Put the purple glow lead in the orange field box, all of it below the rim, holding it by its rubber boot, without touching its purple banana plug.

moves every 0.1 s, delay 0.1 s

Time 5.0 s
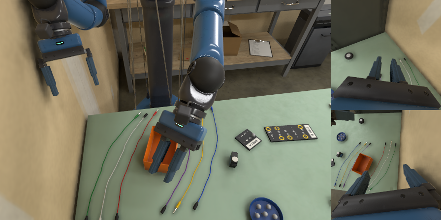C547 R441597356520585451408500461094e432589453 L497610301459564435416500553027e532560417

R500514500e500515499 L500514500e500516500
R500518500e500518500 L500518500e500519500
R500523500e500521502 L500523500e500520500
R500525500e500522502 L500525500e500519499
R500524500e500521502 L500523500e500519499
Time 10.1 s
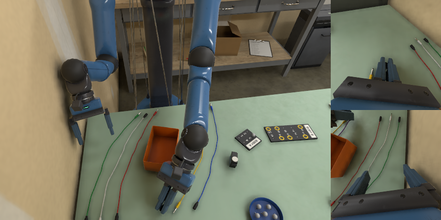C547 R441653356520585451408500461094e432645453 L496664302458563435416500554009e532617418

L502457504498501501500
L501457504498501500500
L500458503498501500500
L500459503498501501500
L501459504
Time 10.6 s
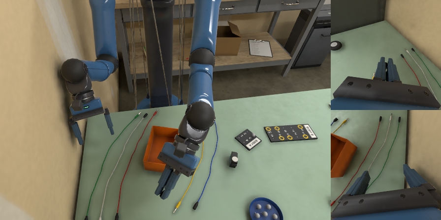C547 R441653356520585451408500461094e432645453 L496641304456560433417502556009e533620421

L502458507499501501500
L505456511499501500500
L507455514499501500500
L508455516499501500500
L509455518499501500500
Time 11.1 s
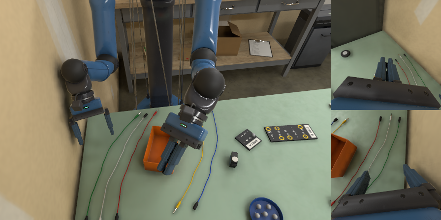C547 R441653356520585451408500461094e432645453 L499617310455558432418502557009e534619420

L509455519499501500500
L509455519
L510455520499501500500
L511456521
L511458521499501500500
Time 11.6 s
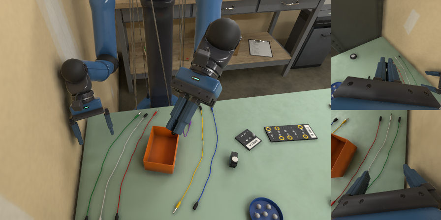C547 R441653356520585451408500461094e432645453 L504592321454556432419504558009e536616417

L510459521499502500500
L509464520499502500500
L508470517499502500500
L507476514498503500500
L506481512498503500500
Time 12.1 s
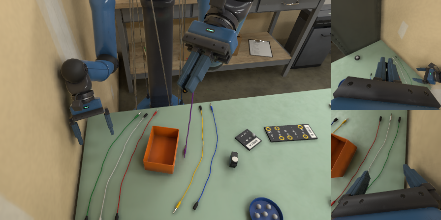C547 R441653356520585451408500461094e432645453 L510572331452555432420505560009e539609413

L504486509497503500500
L502491506497503500500
L501496503
L500499501
hold
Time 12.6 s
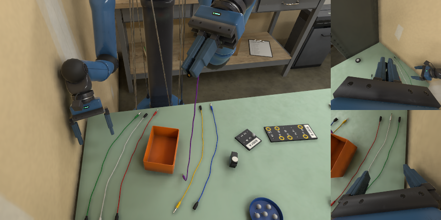C547 R441653356520585451408500461094e432645453 L511567335449552432423508564009e542608411

hold
hold
hold
hold
hold
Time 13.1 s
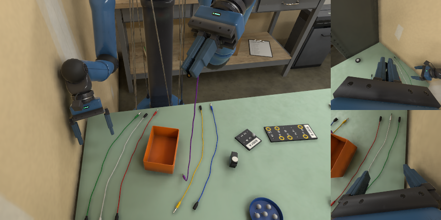C547 R441653356520585451408500461094e432645453 L511567335449552432423508563009e542608411

hold
hold
hold
hold
hold
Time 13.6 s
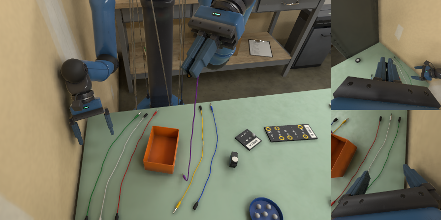C547 R441653356520585451408500461094e432645453 L511567335449552432423508563009e542608411

L499496489500499500500
L498491477501498500500
L497484471502498499500
L495477471502498499500
L492466485501498500500
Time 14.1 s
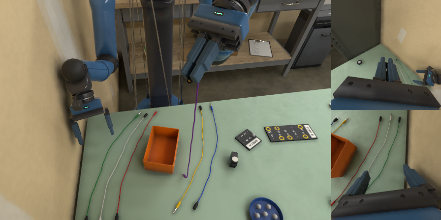C547 R441653356520585451408500461094e432645453 L510562325451554432422507562009e540600408

L488458502501498500500
L486459511501498499500
L485466513
L485478512
L484489512
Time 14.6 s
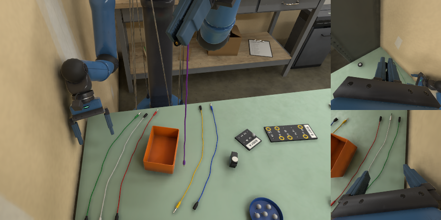C547 R441653356520585451408500461094e432645453 L503543327453556431420506560009e535583402

L485495512
L485499512499500499500
L484505513
L484512515499501499500
L485521516498501499500
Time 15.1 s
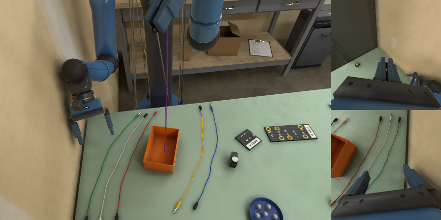C547 R441653356520585451408500461094e432645453 L494543333454555431420508560009e528583403

L485527517
L487530518499501500500
L489530519498501500500
L492527519498501500500
L496522519499501499500
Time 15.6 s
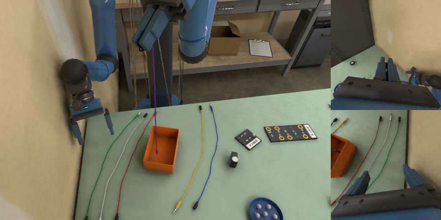C547 R441653356520585451408500461094e432645453 L487558343453553429421511561009e522600410

L499518519499501499500
L500515518499500500500
L503514517
L506515515
L510517511500499500500
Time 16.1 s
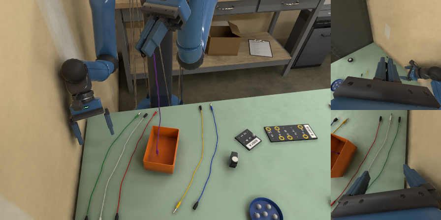C547 R441653356520585451408500461094e432645453 L487568353453552428421512561009e521613418

L513519506
L514523500501498500500
L514526495502498500500
L512529488503498499500
L509532482503497499500
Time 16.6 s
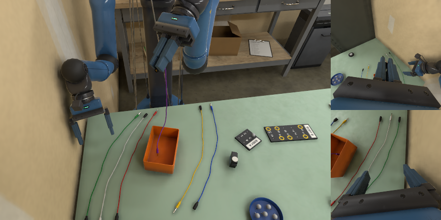C547 R441653356520585451408500461094e432645453 L494580354455553428420511559009e527623424

L505535478503496500500
L501537476504497500500
L498537475504497499500
L495538476504497499500
L491539480505497498500
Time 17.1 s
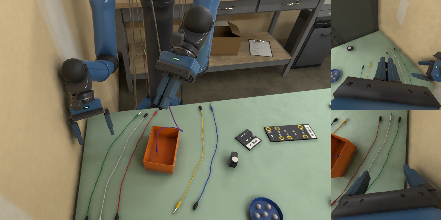C547 R441653356520585451408500461094e432645453 L496601341460559430416508554009e530629430

L489540484505497498500
L486541490505498498500
L485542497505498498500
L486541506505498497500
L489539513505499497500
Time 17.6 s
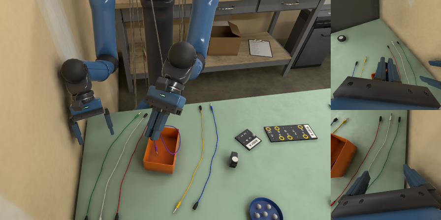C547 R441653356520585451408500461094e432645453 L489624335466568435414506551009e527632434

L496536519505499497500
L503534524505499497500
L509532525505499497500
L512530523505499497500
L513528515505499497500
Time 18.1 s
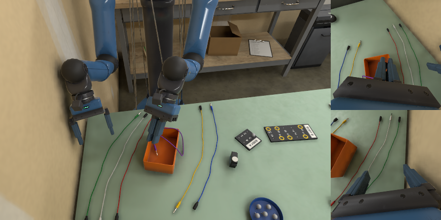C547 R441653356520585451408500461094e432645453 L490644346471575441414506550009e527640445

L511524507505499497500
L507514502
L502505500
hold
hold
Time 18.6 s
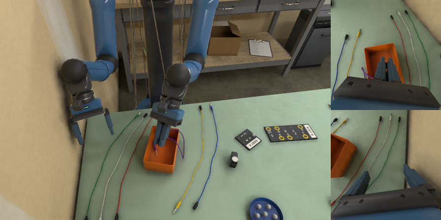C547 R441653356520585451408500461094e432645453 L493653349474579445413506550009e530642450

hold
hold
L500490500499500501500
L500479500497501501500
L500472500496501501500
L499469500496501502500
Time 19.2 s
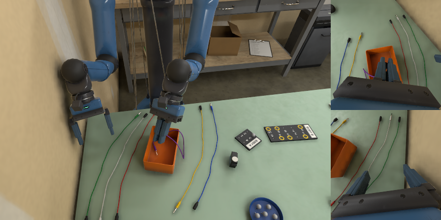C547 R441653356520585451408500461094e432645453 L493646349473577443414507550009e530642449

L498465499496502503500
L497463499496502502500
L496462499495502502500
L495462500495502503500
L494461500495502503500
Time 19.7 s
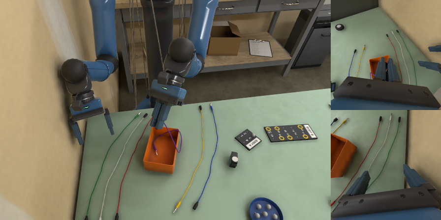C547 R441653356520585451408500461094e432645453 L492626349467571437415507552009e528639444

L493461500495502503500
L491461500495502503500
L490461499495502503500
L490464497496502502500
L491468496496502502500
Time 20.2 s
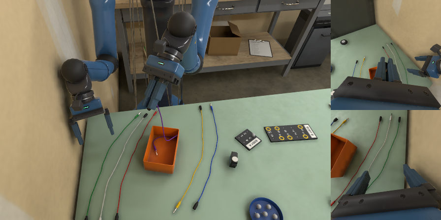C547 R441653356520585451408500461094e432645453 L487605348461562432417508555009e525633435

L491473493497501502500
L493479491498501502500
L496488494
L499496498499500500500
hold
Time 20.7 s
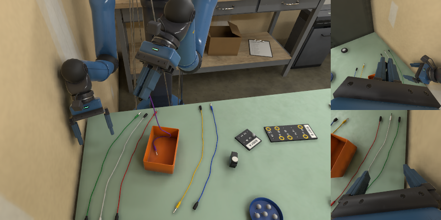C547 R441653356520585451408500461094e432645453 L483594345458559431418508556009e522626428

hold
hold
hold
hold
hold
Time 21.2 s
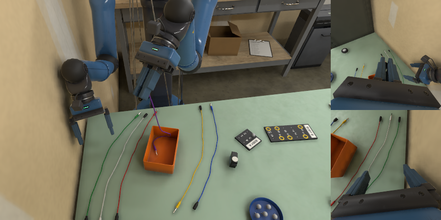C547 R441653356520585451408500461094e432645453 L483594345459559430418508556009e522626429

hold
hold
hold
hold
hold
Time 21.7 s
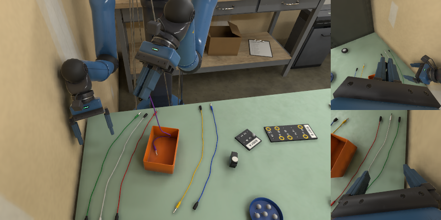C547 R441653356520585451408500461094e432645453 L484594345459559430418508556009e522626429

L500500500
L499504497
L497510493501499500500
L497516489502499499500
L497520486502499498500
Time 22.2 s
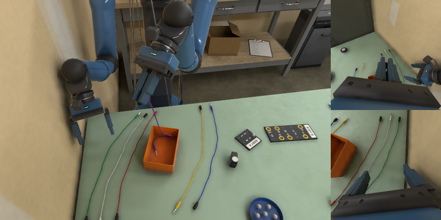C547 R441653356520585451408500461094e432645453 L483597343459559431417508555009e522626429

L499524487503499498500
L502525491503499498500
L509526498503499498500
L514527505503498498500
L518528511503498498500
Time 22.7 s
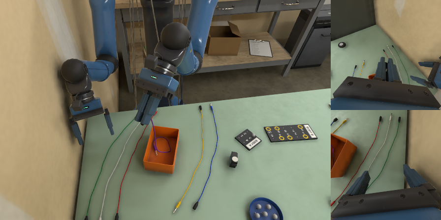C547 R441653356520585451408500461094e432645453 L485611338463565434416508554009e523628431

L521528516504499498500
L522529518504499498500
L521529519504498498500
L517528517504498498500
L513528514504499498500
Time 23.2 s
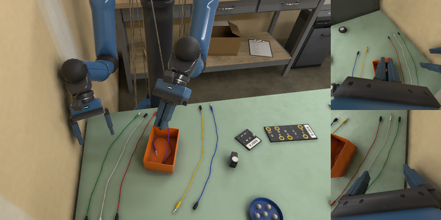C547 R441653356520585451408500461094e432645453 L496627348468571437415507552009e529638441

L507528508504499498500
L501528503504499498500
L495528498504499498500
L492527494503498498500
L491527491503498498500
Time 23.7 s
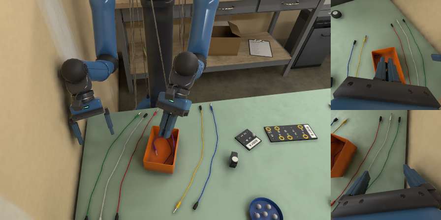C547 R441653356520585451408500461094e432645453 L497643349472576442414507551009e531642448

L492524491503499499500
L495514494502499499500
hold
L500500501500500500500
hold
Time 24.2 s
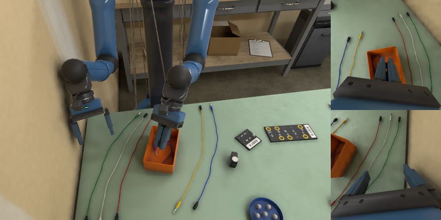C547 R441653356520585451408500461094e432645453 L494652346474579444413507549009e530641447

hold
hold
L499511495503500499500
L499523491505499498500
L500525491505498498500
L501521493504499498500
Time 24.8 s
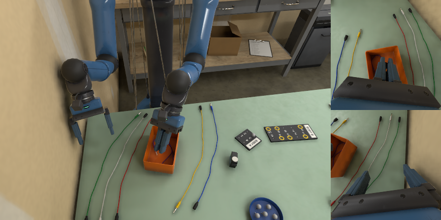C547 R441653356520585451408500461094e432645453 L494657344476582448413506549009e529640446

L502515496504499498500
L502510498503499498500
L501505499
hold
hold
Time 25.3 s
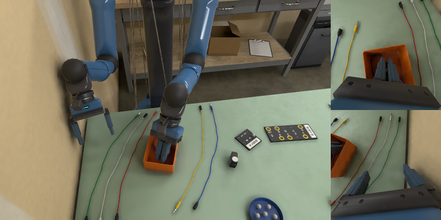C547 R441653356520585451408500461094e432645453 L495665342479586453412505548009e528638443

L500499500
hold
hold
L500500500500500500513
hold
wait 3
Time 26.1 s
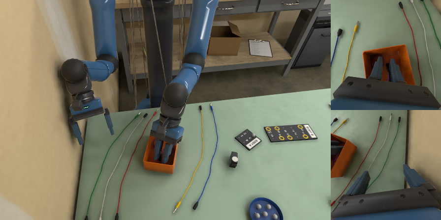C547 R441653356520585451408500461094e432645453 L495665342479586452412506548022e528638443

hold
L500496500
L500491500
L500482501
L500471502499500501500
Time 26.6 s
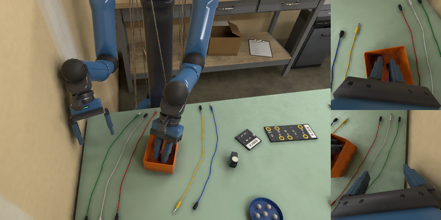C547 R441653356520585451408500461094e432645453 L495662342479586452412505548022e528638443

L501462501495500502500
L501460501491500504500
L501462502488500506500
L502464503488500505500
L502470504491500504538
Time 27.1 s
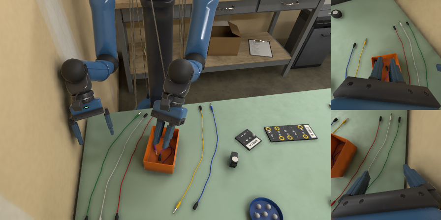C547 R441653356520585451408500461094e432645453 L495642343474576440412507547022e529639443

L501479503495500502500
L500489502498500501500
hold
hold
hold
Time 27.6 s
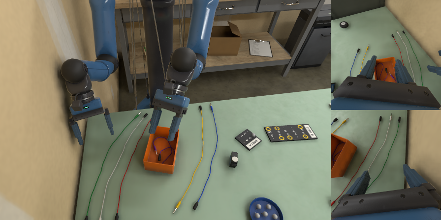C547 R441653356520585451408500461094e432645453 L496634344472571435412507546059e530639444

hold
hold
hold
hold
hold
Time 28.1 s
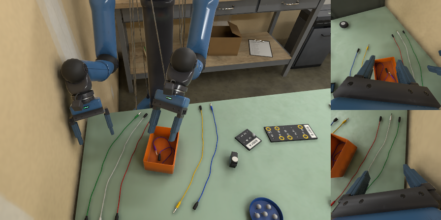C547 R441653356520585451408500461094e432645453 L496634344472571435412507546060e530639444

hold
hold
hold
hold
hold
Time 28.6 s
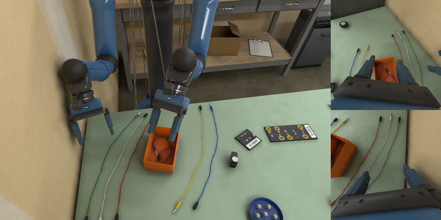C547 R441653356520585451408500461094e432645453 L496634344472571435412507546060e530639444

hold
hold
hold
hold
hold
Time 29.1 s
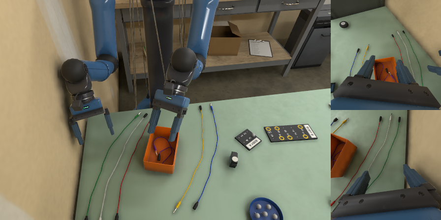C547 R441653356520585451408500461094e432645453 L496634344472571435412507546060e530639444

hold
hold
hold
hold
hold
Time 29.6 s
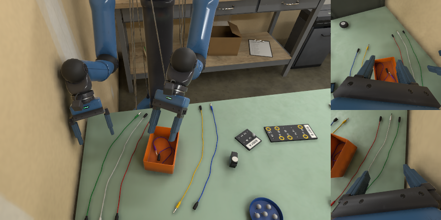C547 R441653356520585451408500461094e432645453 L496634344472571435412507546060e530639444

hold
hold
hold
hold
hold
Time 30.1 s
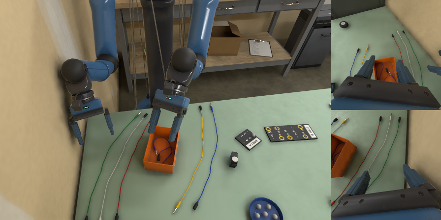C547 R441653356520585451408500461094e432645453 L496634344472571435412507546060e530639444

hold
hold
hold
hold
hold
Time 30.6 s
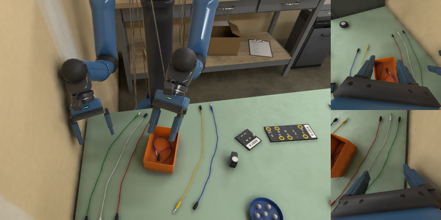C547 R441653356520585451408500461094e432645453 L496634344472571435412507546060e530639444

hold
hold
hold
hold
hold
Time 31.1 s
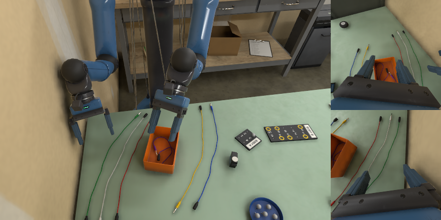C547 R441653356520585451408500461094e432645453 L496634344472571435412507546060e530639444

hold
hold
hold
hold
hold
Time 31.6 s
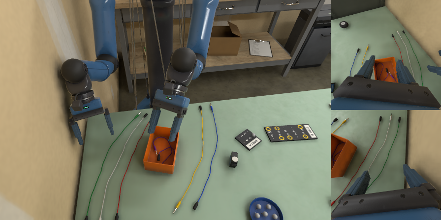C547 R441653356520585451408500461094e432645453 L496634344472571435412507546060e530639444

hold
hold
hold
hold
hold
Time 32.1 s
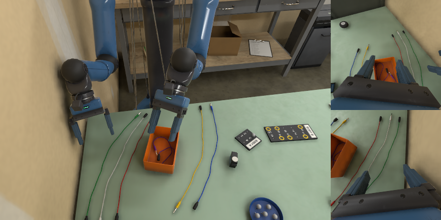C547 R441653356520585451408500461094e432645453 L496634344472571435412507546060e530639444

done
